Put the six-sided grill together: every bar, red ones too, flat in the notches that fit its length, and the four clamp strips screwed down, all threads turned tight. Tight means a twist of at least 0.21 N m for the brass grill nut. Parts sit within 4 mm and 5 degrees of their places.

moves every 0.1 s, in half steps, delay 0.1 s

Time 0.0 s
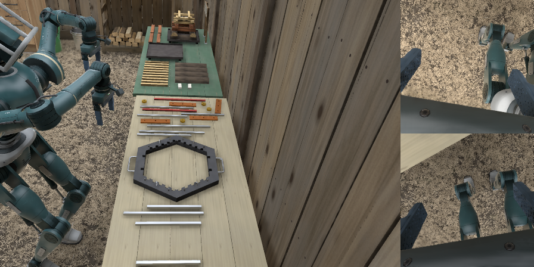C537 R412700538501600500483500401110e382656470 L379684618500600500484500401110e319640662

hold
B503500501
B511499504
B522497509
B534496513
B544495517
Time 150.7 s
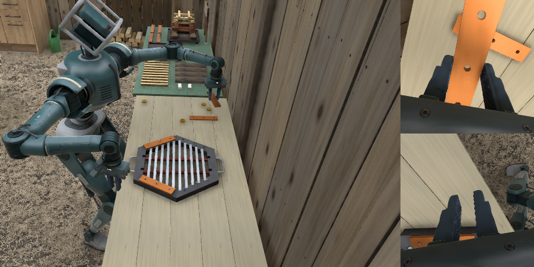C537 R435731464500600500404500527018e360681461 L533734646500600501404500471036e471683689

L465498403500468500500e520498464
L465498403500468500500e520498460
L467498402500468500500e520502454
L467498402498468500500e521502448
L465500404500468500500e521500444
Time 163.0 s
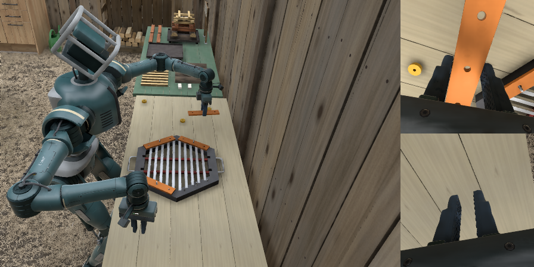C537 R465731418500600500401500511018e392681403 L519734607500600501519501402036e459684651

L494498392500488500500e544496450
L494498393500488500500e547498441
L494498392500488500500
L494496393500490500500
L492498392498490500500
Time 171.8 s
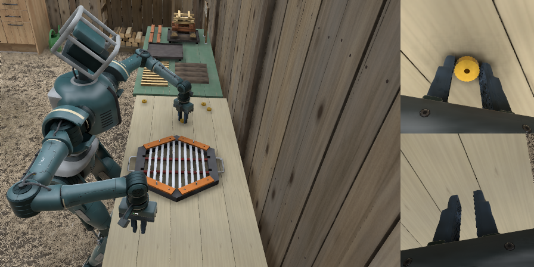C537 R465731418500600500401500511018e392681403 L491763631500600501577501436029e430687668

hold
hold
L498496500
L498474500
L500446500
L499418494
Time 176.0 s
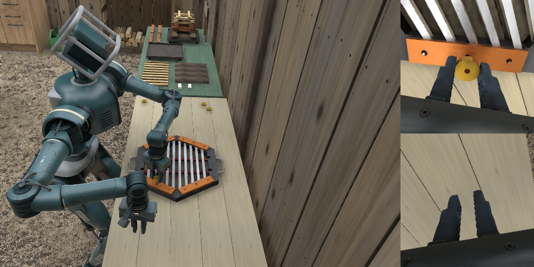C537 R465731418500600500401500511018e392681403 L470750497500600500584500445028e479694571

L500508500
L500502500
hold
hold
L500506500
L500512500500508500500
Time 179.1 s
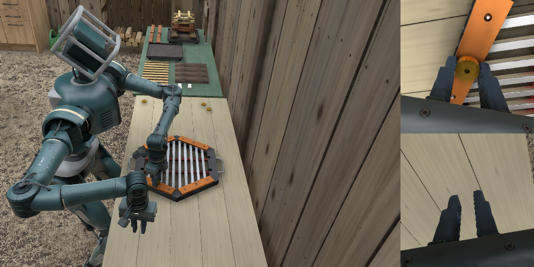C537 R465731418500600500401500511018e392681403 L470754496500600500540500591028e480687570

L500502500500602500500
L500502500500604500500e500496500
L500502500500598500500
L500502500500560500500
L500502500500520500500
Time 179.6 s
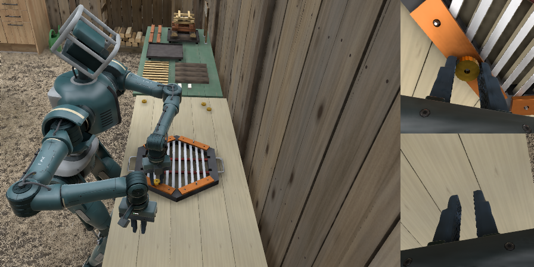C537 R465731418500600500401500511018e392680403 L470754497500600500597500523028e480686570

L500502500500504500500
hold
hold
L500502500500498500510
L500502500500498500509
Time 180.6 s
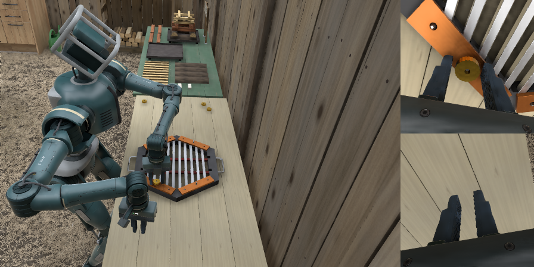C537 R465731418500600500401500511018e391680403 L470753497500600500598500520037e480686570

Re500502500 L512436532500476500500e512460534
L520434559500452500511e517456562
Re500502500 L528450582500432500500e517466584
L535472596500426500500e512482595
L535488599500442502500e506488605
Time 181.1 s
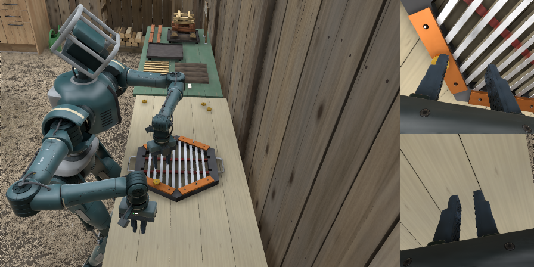C537 R465731418500600500401500511018e392680403 L475739511501600500582500557048e483677583

L536494601500458502500e499494600
L536500601502454500500e493498599
L536502601502442500500e484496598
L536504601500436500500
L536502601500434500500
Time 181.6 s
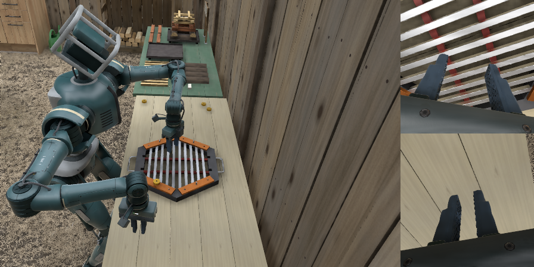C537 R465731418500600500401500511018e391680403 L485738539500600500543500590048e482675611

L538500601500436500500
L538502601500434502500
L535502599500434502500
L536502601502434500500e455498569
L536502601502436500500e451496567
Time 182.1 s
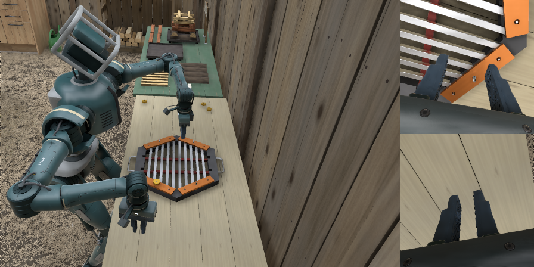C537 R465731418500600500401500511018e391681403 L495738567500600499481501598048e471677637

L538502601500436500500e450500561
L538504601500434500500
L538504601500434500500
L536504601500434500500
L536504601502434500500
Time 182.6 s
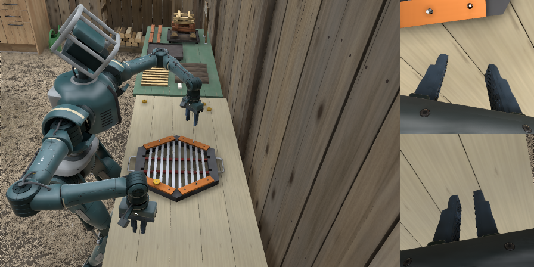C537 R465731418500600500401500511018e391680403 L505739596500600499427501568048e458678652

L538504601502436502500
L538504601500436500500
L538504601500434500500
L538504601500434500500e483498509
L537504599500434500500e491496506
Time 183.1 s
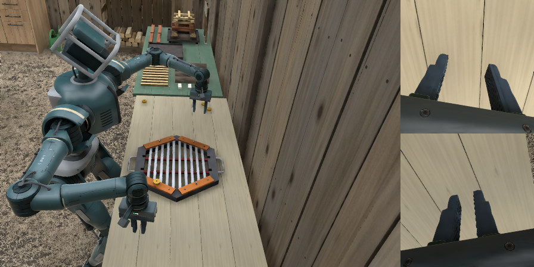C537 R465731418500600500401500511018e391680403 L515740624500600500401500511048e449679659

L537504599500434500500e500500500
L536506601500436500500e506502497
L536506601502436500500e513502492
L534504594502440500500
L533506584500446500500
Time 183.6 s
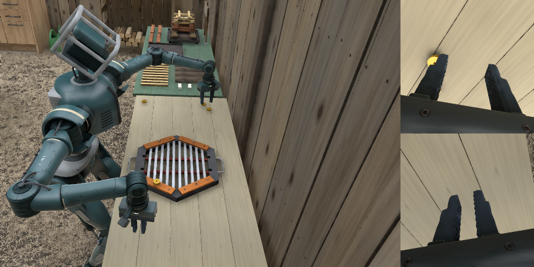C537 R465731418500600500401500511018e392680403 L525741652500600500413500451048e449679659

L526506569500456500500
L519504550502468500500
L512500524502482500500
L505500505
hold
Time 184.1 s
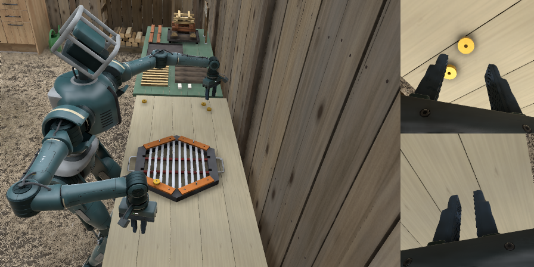C537 R465731418500600500401500511018e392680403 L530742666499600500433500426048e456681654

hold
L500526502500502500494
L500554502
L500572502502500500500
L498572502
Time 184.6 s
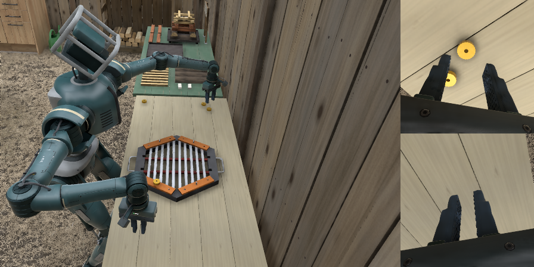C537 R465731418500600500401500511018e391680403 L530750666499600500432500427042e456683654

L498558500
L500542500
L502528500
L500518500
L500508500
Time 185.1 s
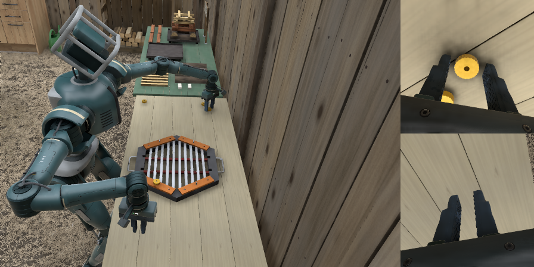C537 R465731418500600500401500511018e392680403 L529763667499600501432501426042e458689652

hold
hold
L500500500500500500460
L500500500500500500460
L500500500500500500460
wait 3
L500500500500500500463
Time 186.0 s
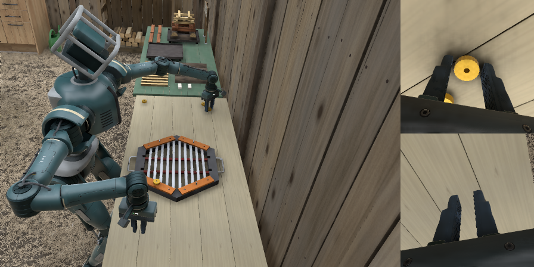C537 R465731418500600500401500511018e392680403 L529763667500600501432501426033e458690652

hold
hold
hold
L500486500e502484502
L500462500e495474507
L500434498
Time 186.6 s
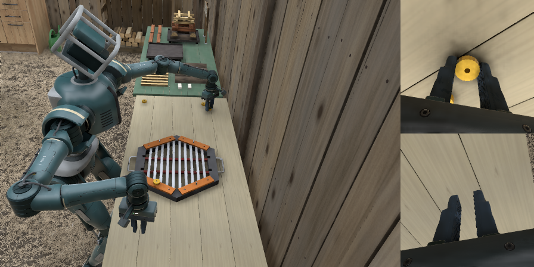C537 R465731418500600500401500511018e392680403 L529761667500600501432501427028e458688652

L497410492
L496406474500494500500
L494422444500484502500
L492448416500474502500
L489472402500462500500
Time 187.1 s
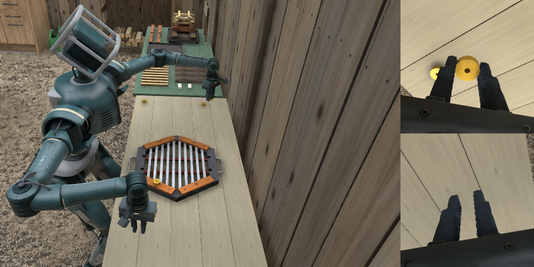C537 R465731418500600500401500511018e392680403 L529740658500600502439501421028e454680655

L488488396498456500500e502488498
L488496393498454500500
L488498393498454500500
L488500395498454500500
L490502394498454500500
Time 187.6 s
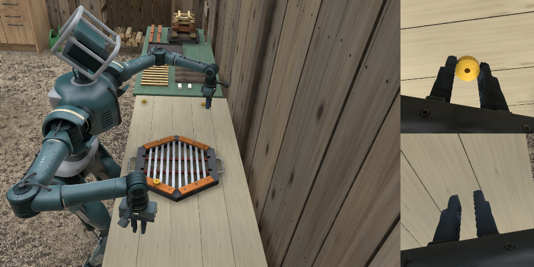C537 R465731418500600500401500511018e392681403 L526737629500600501476501403028e455677655

L490500392498454500500e530492473
L488500393500452500500e533490468
L488500395500452500500e538494461
L490500394498454500500e536496459
L490500394498454500500e539496453
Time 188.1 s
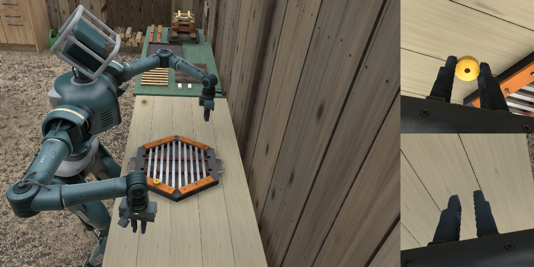C537 R465731418500600500401500511018e392680403 L523737599500600501519501402028e463676647

L488500395500454500500e540494447
L488500395500454500500e540496440
L490500394500454500500e538498437
L490500394498454500500e535498433
L488502395498454500500e532496428
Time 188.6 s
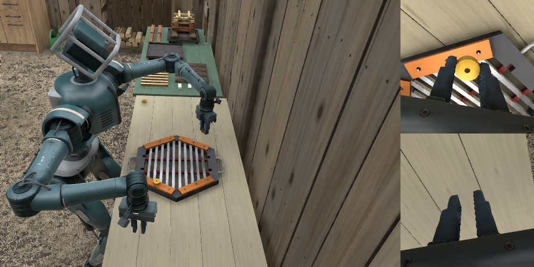C537 R465731418500600500401500511018e392680403 L520737570500600501559501419028e474675631

L490500394500454498500
L490500394500454498500
L490500394500454500500
L488502396500454500500
L488500395500454500500e510498405
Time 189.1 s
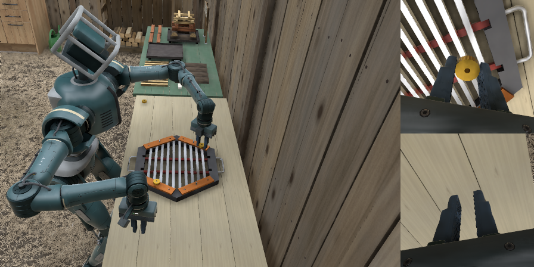C537 R465731418500600500401500511018e392681403 L517738540500600501588501452028e482675609

L490500394498454498500e504500406
L490500394498454498500e498504403
L489502398500454500500e489504400
L490500404500458500500e483504401
L492500418500466498500
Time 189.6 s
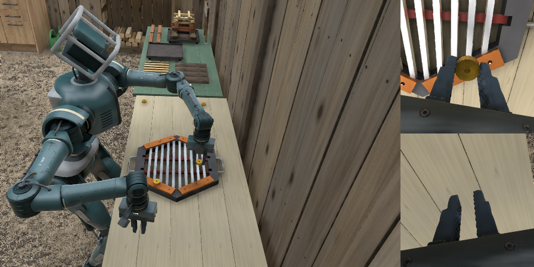C537 R465731418500600500401500511018e392681403 L514738512499600501600501494028e482676581

L493500436498474498500
L497500460498482498500
L499500484500492500500
hold
hold
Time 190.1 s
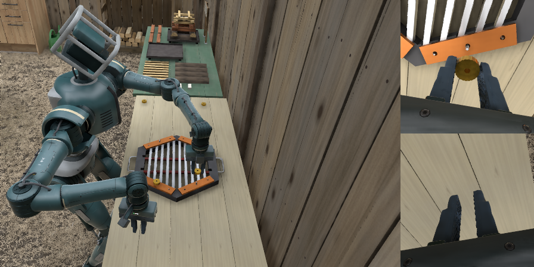C537 R465731418500600500401500511018e392681403 L513738499500600501599500512028e478677566

hold
hold
L500536500500510500500
L500566500500518500500
L502562500
L502540500500504498500
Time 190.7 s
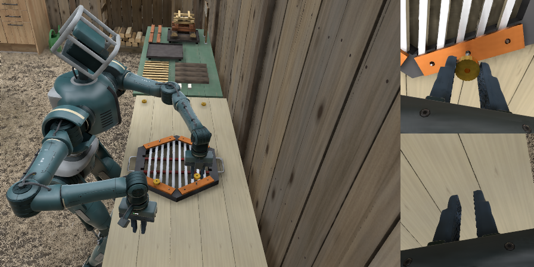C537 R465731418500600500401500511018e391681403 L513747500500600501600500503028e478681565

L500524500
L498516500
L500508500
hold
L500500500
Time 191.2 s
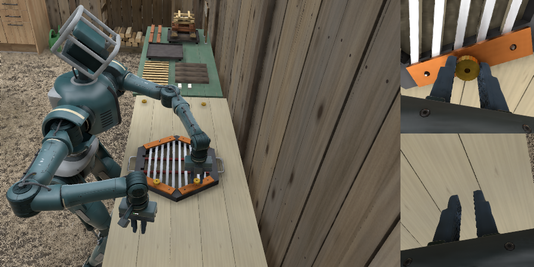C537 R465731418500600500401500511018e392681403 L513752500501600501600499503028e478685565

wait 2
L500506500
L500512500500506500500
L500510500500544500500e499498496
L500504500500584500500
L500504500500600500500
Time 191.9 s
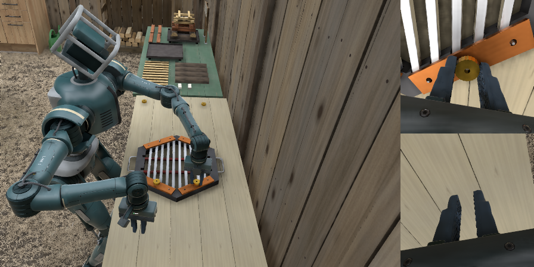C537 R465731418500600500401500511018e392680403 L513754500501600500598499480028e478686565

L500504500500604500500
L500504500500604500500
L500502500500604500500e501500496
L502502500500604500500
L502504500500604500500
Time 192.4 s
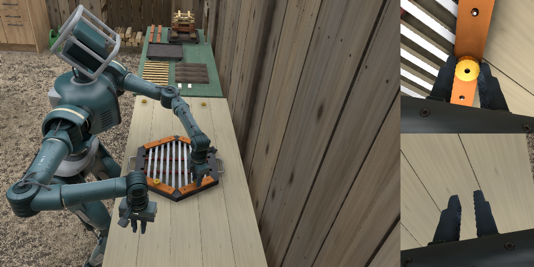C537 R465731418500600500401500511018e392680403 L513754500500600500538500407028e478686565

L502502500500602500500
L502502500500604500500e500498498
L502502500500604498500
L502502500500604498500
L502502500500604500500
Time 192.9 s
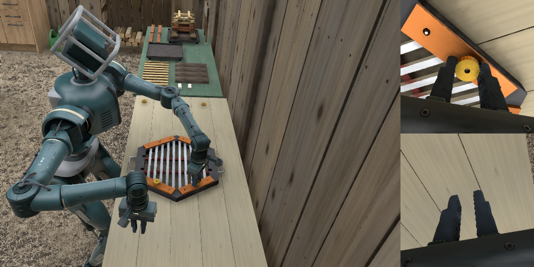C537 R465731418500600500401500511018e391681403 L513754500500600500444500417028e478687565

L500502500500604500500e500500500
L500502500500604498500
L500502500500604498500
L502502500502604500500e497500494
L502502500502604500500
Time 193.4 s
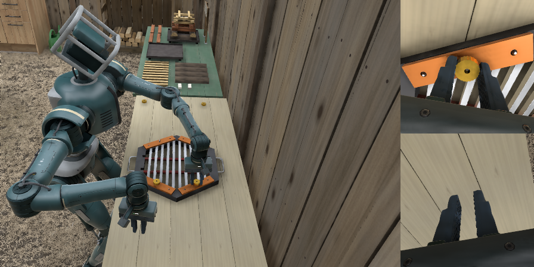C537 R465731418500600500401500511018e392681403 L513754499500600500400500501028e478688565

L502502500500602498500
L502502500500602498500e501500504
L502502500500604500500
L502502500500604500500
L502502500500604498500e501498504
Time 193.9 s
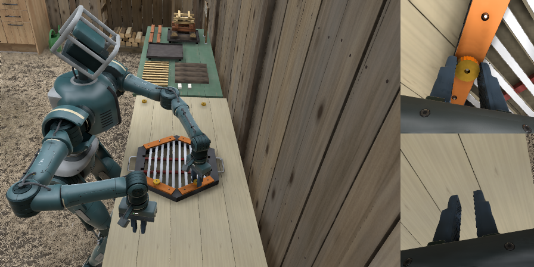C537 R465731418500600500401500511018e392681403 L513754499500600501445499583028e478688565

L502502500500604498500
L502502500500604500500
L502502500500604500500
L502502500500604500500e498498502
L502502500500596500500
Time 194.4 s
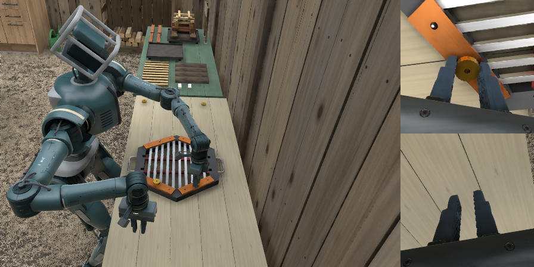C537 R465731418500600500401500511018e392681403 L513754500500600501539499592028e478688565

L502502500500558500500
L502502500500522500500
hold
hold
L500500500500500500500
hold
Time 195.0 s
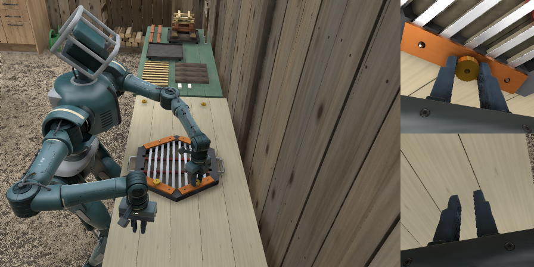C537 R465731418500600500401500511018e392681403 L513754500500600501570499571028e478688565

hold
hold
L500500500500500500510
hold
hold
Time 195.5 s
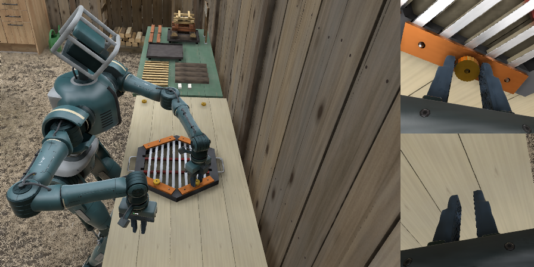C537 R465731418500600500401500511018e392681403 L513754500500600501570499571036e478688565

hold
hold
L500480500500498500500
L501456504500496500500
L503438528500480498500
L504432558500460500511
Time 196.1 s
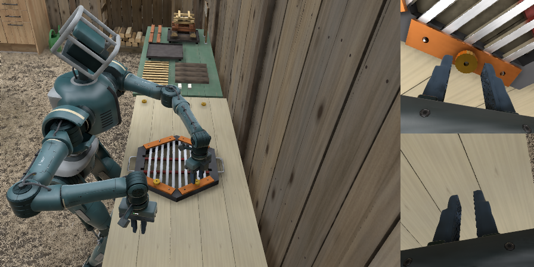C537 R465731418500600500401500511018e392681403 L513748500500600501568499574038e478686566

L504444584500454500500e524464595
L505466599500456500500e520474604
L504486607500452502500e511484610
L504496609498444502500e502488609
L507500610500440500500
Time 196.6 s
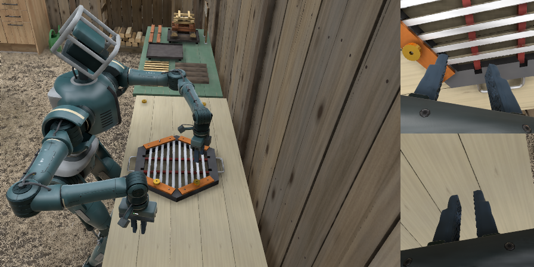C537 R465731418500600500401500511018e392681403 L514737526501600500529500596049e484678591

L507500610500438500500
L504502609500440502500
L504504609500440502500
L506504608500440502500e470494586
L506502607500440502500
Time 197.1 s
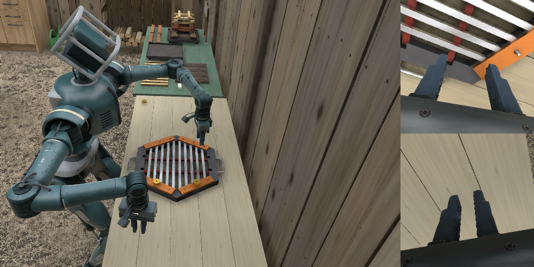C537 R465731418500600500401500511018e392681403 L516738556501600500472500596049e479677619

L506500607500440500500
L506504608500440500500
L506504608500440502500
L506502608500440502500e456500560
L506502608500440500500e453500557
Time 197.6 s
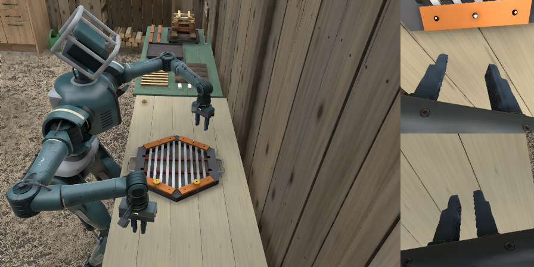C537 R465731418500600500401500511018e392681403 L517738586500600500424500565049e468678641

L506504608502440500500e450500553
L506504608502440500500e455504544
L506502607500440500500e454500540
L506504608500440502500
L506504608500440502500
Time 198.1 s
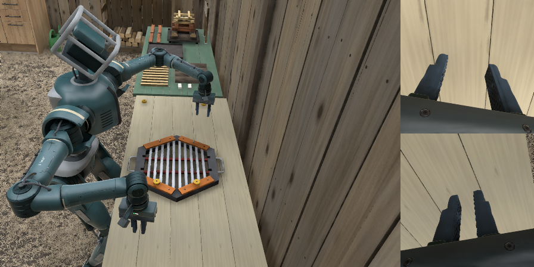C537 R465731418500600500401500511018e391681403 L518739616500600500401500512049e455678654

L506504608500440500500
L506506608500440500500
L506506608500440500500
L506504608500440500500
L506504607500440500500
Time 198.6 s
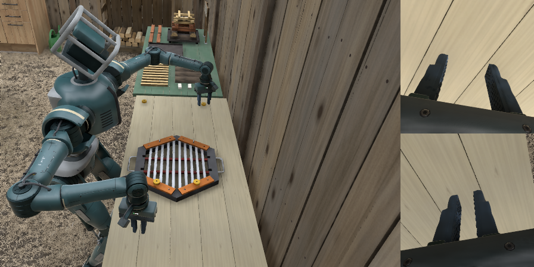C537 R465731418500600500401500511018e391681403 L520740646500600500411500455049e447680661

L506506607500440500500e498500500
L505506603500444500500e508498497
L506504594500448500500e513500492
L505506576502458500500e516500489
L504504558502468500500e516500489
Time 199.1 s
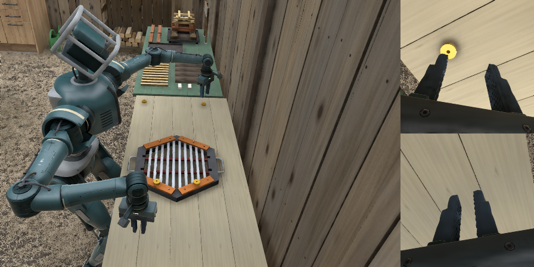C537 R465731418500600500401500511018e392681403 L521742674500600499446499416049e447680660

L504500534502482500500e511502492
L502500510500494500500
hold
L500500500
L500502500502500500494
L500522502
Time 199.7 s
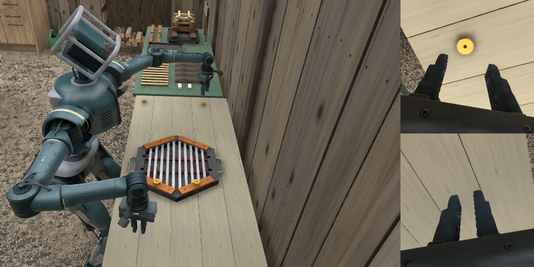C537 R465731418500600500401500511018e392681403 L521742680500600500456500410049e450681659

L498548502
L498566502500502502500
L498572502
L500562502502500500500
L502546500
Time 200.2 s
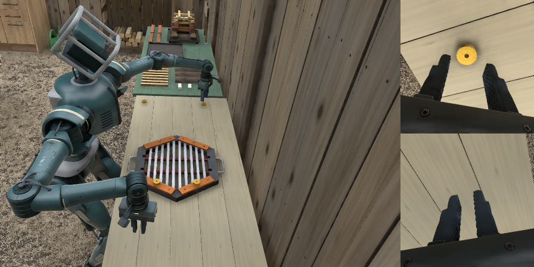C537 R465731418500600500401500511018e392681403 L521755681499600501456500410043e451685657

L500530500
L500520500
L500510500
hold
hold
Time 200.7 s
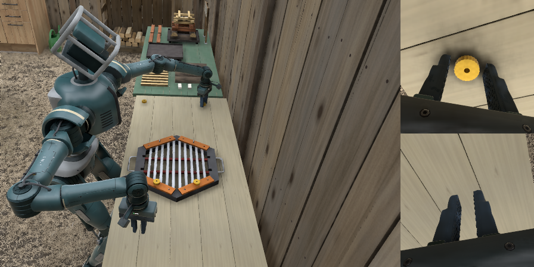C537 R465731418500600500401500511018e392681403 L521763681500600501456501410043e453689656

L500500500500500500460
L500500500500500500460
L500500500500500500460
hold
hold
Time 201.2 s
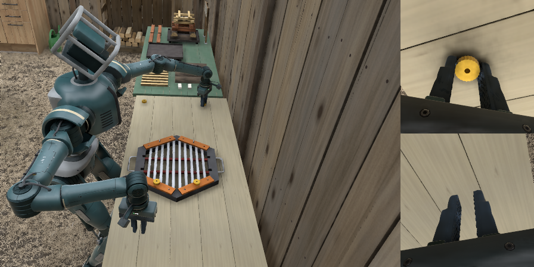C537 R465731418500600500401500511018e392681403 L521763681500600501456501410028e453689656

hold
R500500510500494500523 L500490500
R501502532500480500500 L500466500
R504504558500462500500 L500440498
R506508582500446500500 L499416494
R507508598500436500500 L497406480500494502500e480460516
